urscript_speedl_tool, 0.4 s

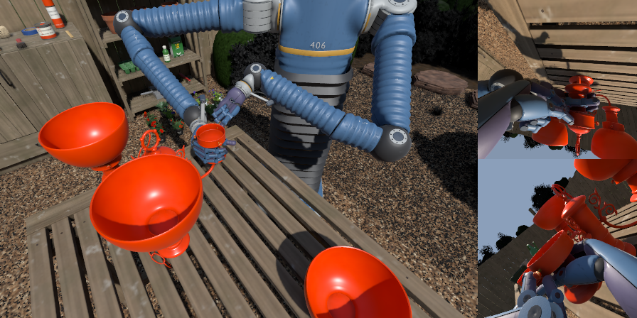R -59 494 544, 83 0 -56, -56 -2 -83, 24, tips 20 8 146, 22 52 142, 6 43 138, -10 56 137. L -75 450 615, -33 -8 -94, 64 -75 -17, 0, tips 24 -32 144, 26 -55 146, 5 -31 67, -8 -29 61. Camera 651, -2 70 71, 100 3 0

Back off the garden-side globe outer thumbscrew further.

speedl(in_tool([0.000, 0.000, 0.000, 0.00, 0.00, 0.00]), a=5) # right
rq_move(235) # right
set_thumb([0.000, 0.000, 0.000]) # right
set_index([0.000, 0.000, 0.000]) # right
set_middle([0.000, 0.000, 0.000]) # right
set_ring([0.000, 0.000, 0.000]) # right
speedl(in_tool([0.002, 0.010, 0.002, 0.00, 0.16, -1.29]), a=5) # left
rq_move(255) # left
set_thumb([-0.007, 0.039, 0.003]) # left
set_index([0.000, 0.000, 0.000]) # left
set_middle([0.000, 0.000, 0.000]) # left
set_ring([0.000, 0.000, 0.000]) # left
